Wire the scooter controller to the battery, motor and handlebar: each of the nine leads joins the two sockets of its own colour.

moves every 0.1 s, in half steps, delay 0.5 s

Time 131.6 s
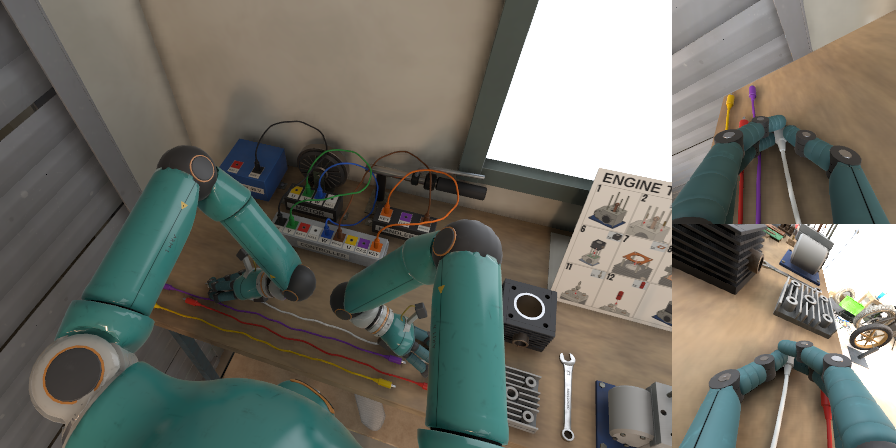C552 R550719333581549468490457410000t500496641i512501643m488516647e544630338 L430719377417549527550543575000t500506642i512497644m488485646e438629376

R493482500 L503494493498498494500
R493458507507504507500e512452489 L505478497502494489500
R495440513514508513500t500517490i500488493m500476489e527426479 L508462504506488481500
R495434518518512519500t500511494i500492496m500481492 L508458509506484474500t500486492i500509495m500520491
R495434525520514522500t500506498i500497499m500485495 L508456512508482470500t500491496i500505498m500516494
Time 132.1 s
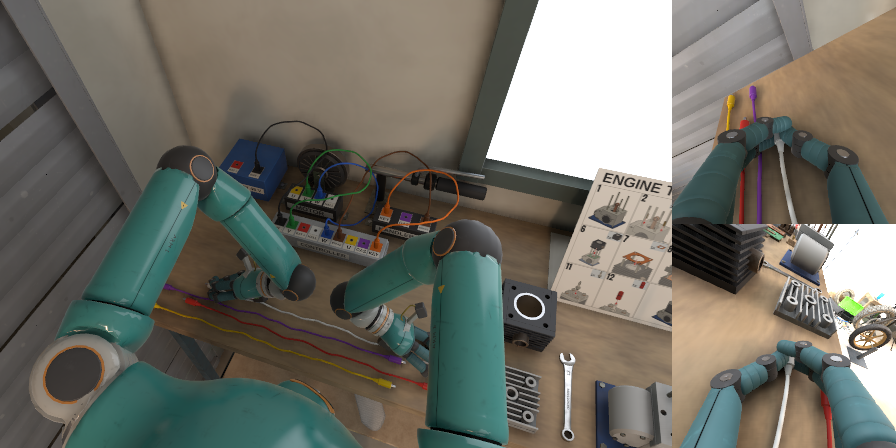C552 R550719333581549467491456411000t500497641i512501643m488516647e544630338 L430719377417549527550544575000t500504641i512500643m488485646e438629376

R497434531520514522500t500505498i500498499m500486495 L509454516508480470500t500495498i500502499m500513495
R498434536520512522500 L510456518507480468500
R499436537520512525500t500507497i500496498e544446455 L509456520507482468500t500493497e433454480
R498438540520514525500 L508458522508482470500e436460478
R500440542520514522500 L507460524508480470500e434470478
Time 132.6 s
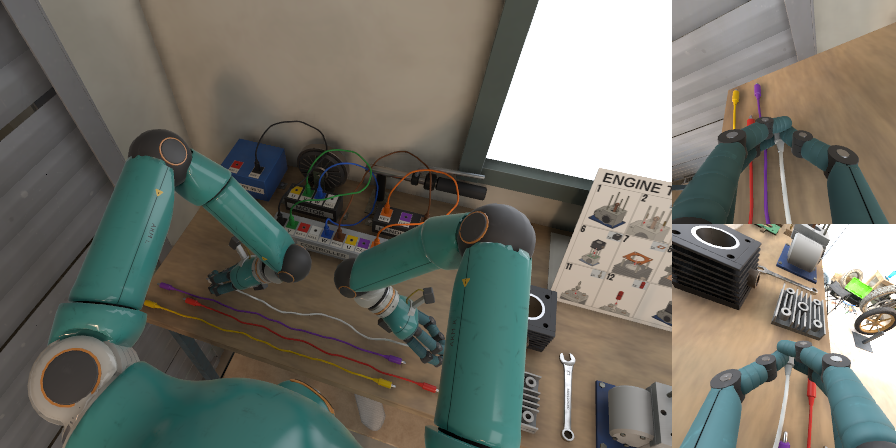C552 R548704337571564469488467406000t500496642i512501644m488516647e553613332 L432710378425563520548531582000t500504642i512500643m488485647e427617375

R498442543520514522500 L507462524508480470500e431478477
R498442547520514522500 L507460527508482470500e434480475
R498446547520514522500 L508462529508482470500
R498448550520512522500 L506464530507480468500
R497450553520512522500 L506466530507480468500
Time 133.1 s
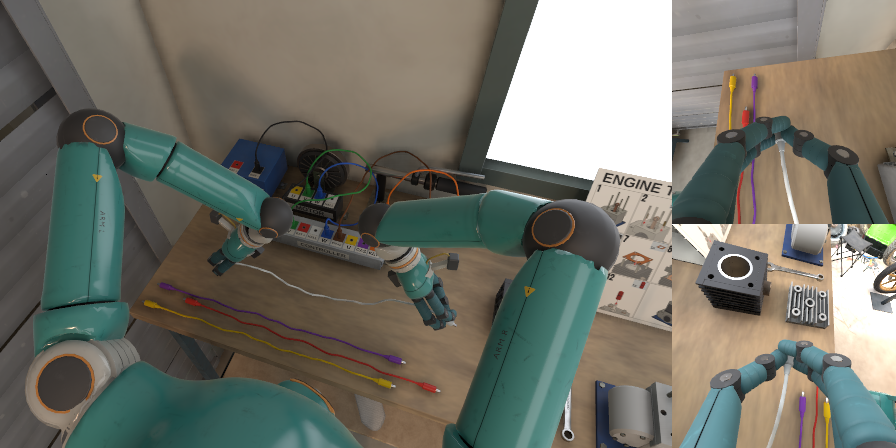C552 R547687348551583476482483403000t500495643i512502644m488516648e565599319 L435699383443581513538511592000t500505643i512499644m488485647e408606370

R495450552521514524500 L507466532508482470500
R495452552521514524500e515494483 L507466532508482470500
R494456555520514522500e509496489 L505468533508480470500
R494456558520512522500e507500493 L507470534509480467500
R490460560521512524500e507502495 L508470536509482467500
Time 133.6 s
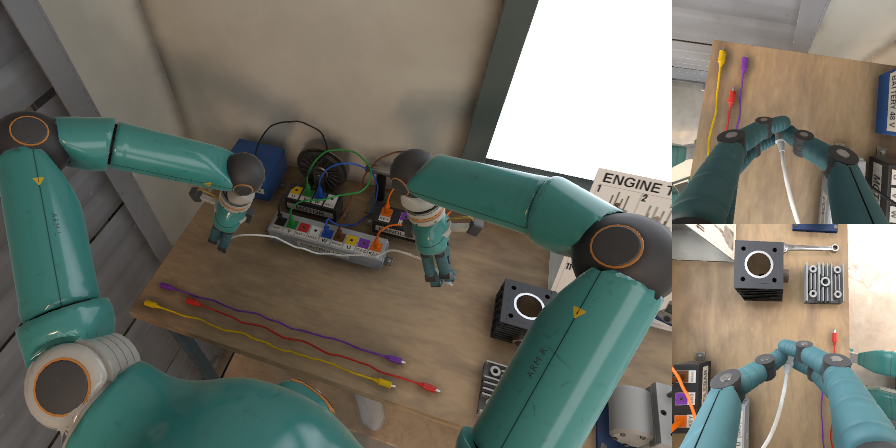C552 R546671362529595488472497404000t500495643i512502644m488516648e573595311 L438688391468594511521496598000t500505643i512499644m488485647e391603364

R488464560523514523500 L509472535508482470500
R484466562522514521500 L512474535508480470500
R483472563520514522500t500508496 L512478535507480468500
R478478564521512524500 L516480537509482467500
R473482563521512524500 L519482535510482469500
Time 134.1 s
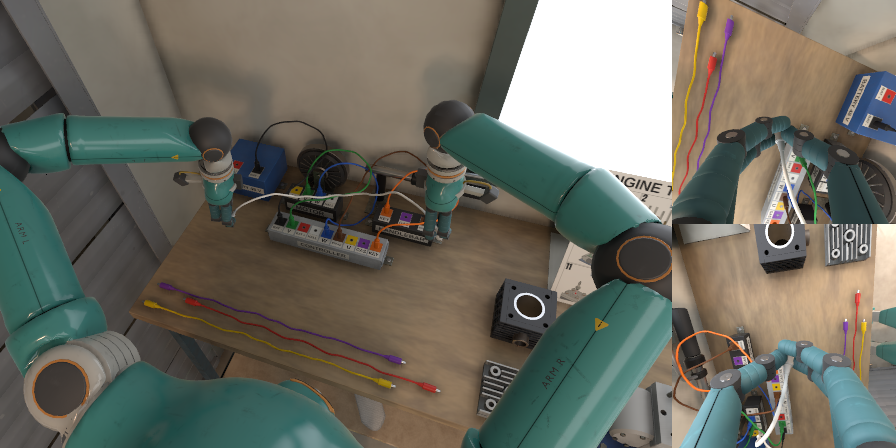C552 R544659378507600505459508409000t500495643i512502644m488516648e576594308 L440680400494599515500485599000t500505643i512499644m488485647e379604358

R470490562520514522500e493512515 L524486532508480470500
R464496561522514521500e492510513 L530490530508480470500
R457504561522514521500e492516517 L537498526508482470500
R453512559519512521500t500509495i500494497m500485494e489520522 L542506519508484473500
R444522560513508515500t500508496i500495498m500486495e471522535 L551514511505488479500
